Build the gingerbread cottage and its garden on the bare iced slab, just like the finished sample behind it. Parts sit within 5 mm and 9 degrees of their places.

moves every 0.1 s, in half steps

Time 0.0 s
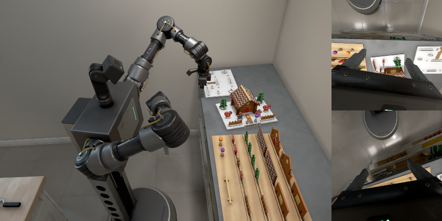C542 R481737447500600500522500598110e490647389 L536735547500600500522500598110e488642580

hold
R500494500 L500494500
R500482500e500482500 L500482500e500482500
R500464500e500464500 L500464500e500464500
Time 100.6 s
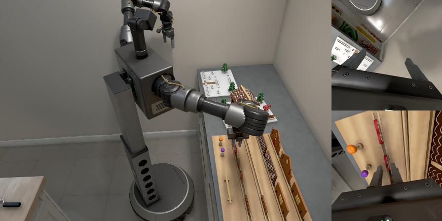C542 R574778469500600499600500496024e570676419 L486716672500600500452500588110e428624665

R500548500
R502544499
R499532498
R499516498
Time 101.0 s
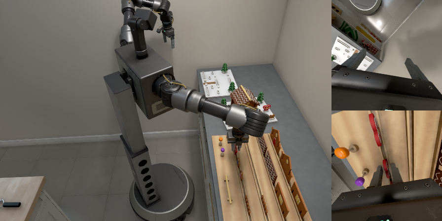C542 R574787469500600499600500496024e571680421 L486716672500600500452500588110e428624665

hold
hold
R500500500502498499493
R500500500
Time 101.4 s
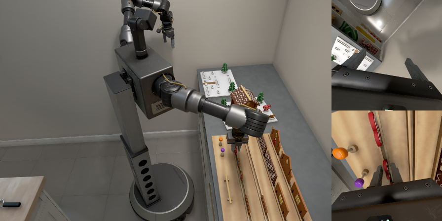C542 R574787469500600500600500496024e571681421 L486716672500600500452500588110e428624665

R500500500500500500500
hold
R500500500500500500493
hold
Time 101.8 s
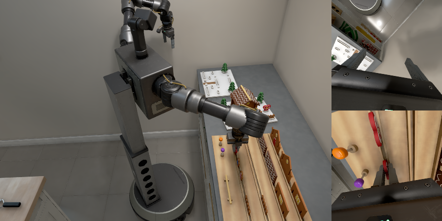C542 R574787469500600500600500497010e571681421 L486716672500600500452500588110e428624665

R500500500500500500497
hold
R500500500500500500497
hold
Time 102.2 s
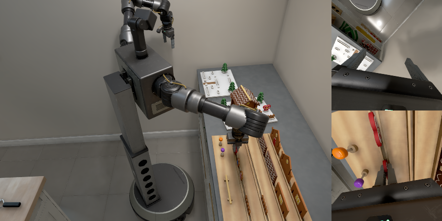C542 R574787469500600500600500497007e571681421 L486716672500600500452500588110e428624665

hold
hold
R500484500
R500466500
R507442500500502500500
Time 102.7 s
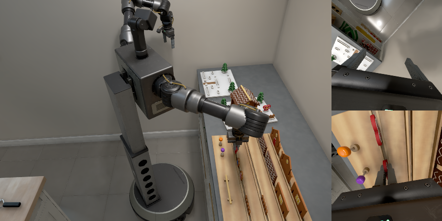C542 R574783469500600500600500497007e570679420 L486716672500600500452500588110e428624665

R517426501500506500500
R539418501500516500500
R559416502500526500500
R572420501498534501500
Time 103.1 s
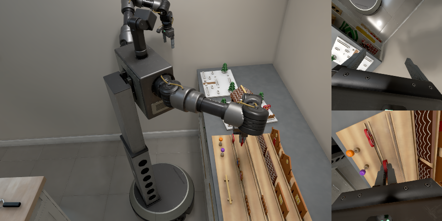C542 R582767469501600500599499484007e568672417 L486716672500600500452500588110e428624665

R577420500498540501500
R578420502500542500500
R575420501500542500500e508450519
R569426500500536500500e509446525
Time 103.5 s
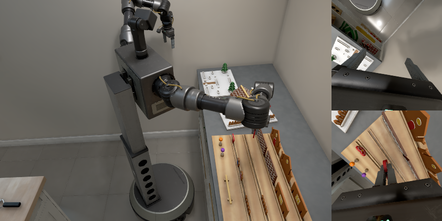C542 R597751470500600500590500457007e569665419 L486716672500600500452500588110e428624665

R563432502500530500500e511448531
R547450503500520500500e508466523
R533466500499512498500e505472518
R518484498e502482511
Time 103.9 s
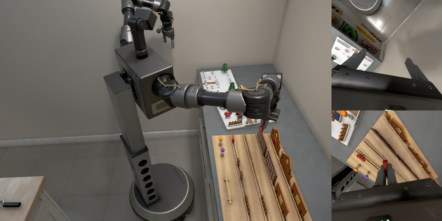C542 R606742470500600500584500446007e571656423 L486716672500600500452500588110e428624665

R506492498e500490504
Re502496503
hold
hold
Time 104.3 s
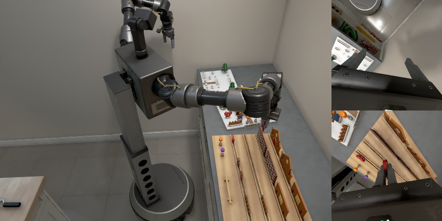C542 R607741470501600500584500446007e571655424 L486716672500600500452500588110e428624665

B500500502
B500500508
B500500517
B500500526
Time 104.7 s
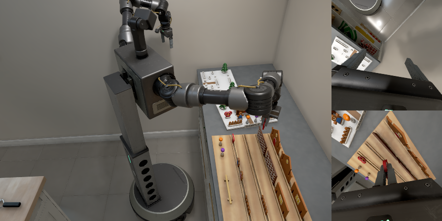C542 R608741475501600500586500448007e573655427 L481716673500600500449500586110e425624665

R500498504 L497500502 B500500535
B500500544
L497500502 B500500551
B500500557
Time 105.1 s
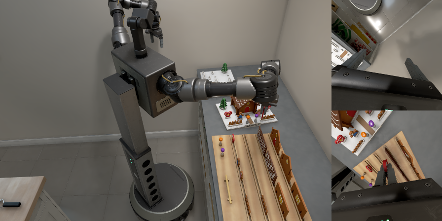C542 R612741494501600500591500458007e583655444 L463716676500600500440500580110e407624661

R498500501 L497500499 B500500564
L497500499 B500500570
B500500574
R498498501 B500500578
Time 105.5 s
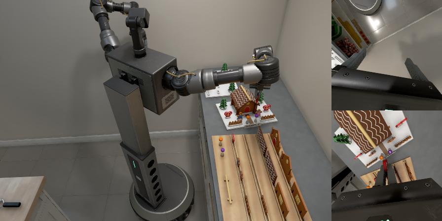C542 R614741534501600500598500480007e596655473 L427716677500600500423500564110e379624651

B500500582
L497500499 B500500584
B500500585
B500500584
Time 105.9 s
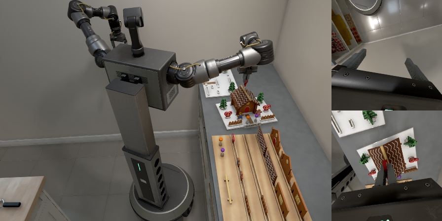C542 R605741575500600500600500505007e602655511 L388716668500600500410500543110e349624631

R500500500 B500500584
B500500582
B500500579
B500500575
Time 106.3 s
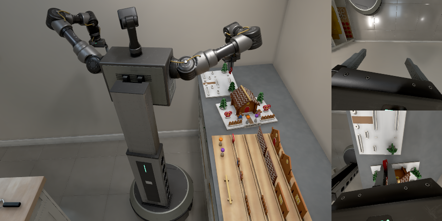C542 R587741612500600500596500528007e599655550 L355716650500600500402500521110e324624605

B500500568
R501500497 L502498499 B500500563
B500500557
R503500498 B500500550
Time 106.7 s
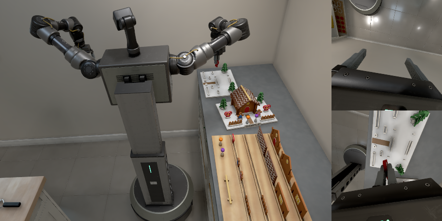C542 R568741636500600500589499545007e591655579 L333716632500600500400500503110e310624581

L503500501 B500500542
B500500533
R502500499 B500500525
R503500498 B500500516
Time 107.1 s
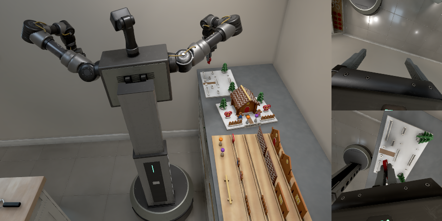C542 R557741647500600500585499553007e584655594 L323716622500600500400500494110e305624567

R505500497 L504498502
hold
hold
hold
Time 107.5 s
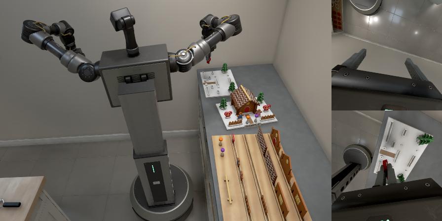C542 R557741647500600501584499554007e583655595 L323716621500600500400500493110e305624566

hold
hold
R504510509500504500500
R512526523500508500500
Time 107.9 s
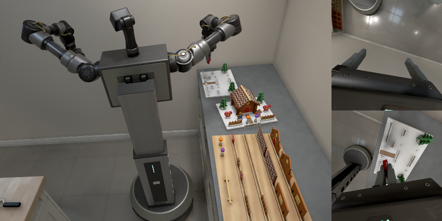C542 R557742648500600501585499552007e583655595 L323716621500600500400500493110e305624566

R520546542500518500500
R527562556500528500500
R530574569500538500500
R533580574500544500500
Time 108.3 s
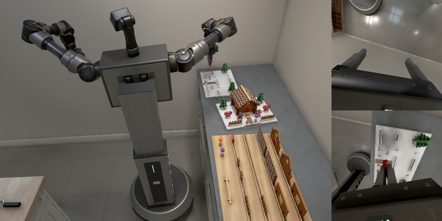C542 R563755659500600500594500534007e578661603 L323716621500600500400500493110e305624566

R535582575502548499500
R536584574502546499500
R531582566502536499500
R526580555502526499500
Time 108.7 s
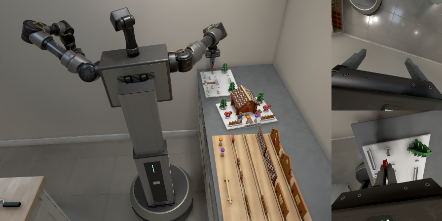C542 R569771673500600499600500506007e566674616 L323716621500600500400500493110e305624566

R515566533502514499500
R507548515
R502526503
hold
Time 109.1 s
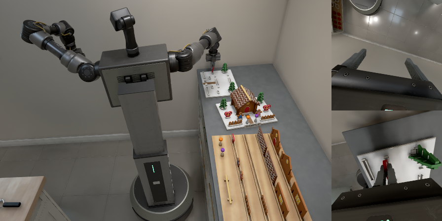C542 R570780676500600500600500502007e558683621 L323716622500600500400500493110e305624566

hold
hold
hold
hold
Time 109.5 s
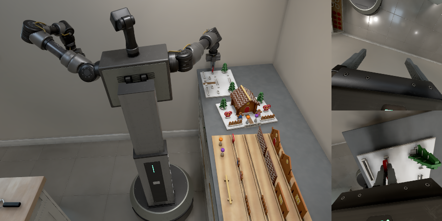C542 R570780676500600500600500502007e559683621 L323716621500600500400500493110e305624566

R500500500
R501502502501502502500
R501506502
R501510502
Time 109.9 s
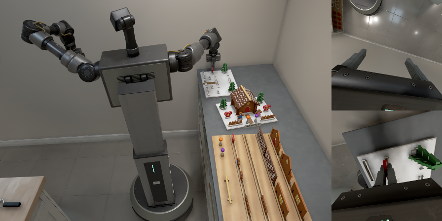C542 R570781677500600500600500502007e558684621 L323716621500600500400500493110e305624566

R500510500
R500510500
R500508500
R500510500
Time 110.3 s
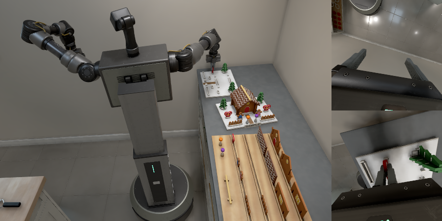C542 R571783677500600500600500501007e558685621 L323716621500600500400500493110e305624566

R500510500
R500512500
R500512500
R500510500
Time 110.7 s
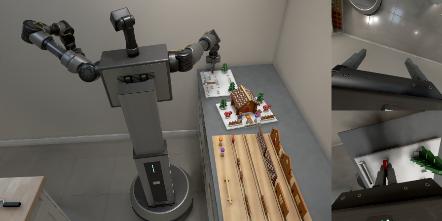C542 R571785677500600500600500502007e557687621 L323716621500600500400500493110e305624566

R500508500
R500506500
hold
hold
hold
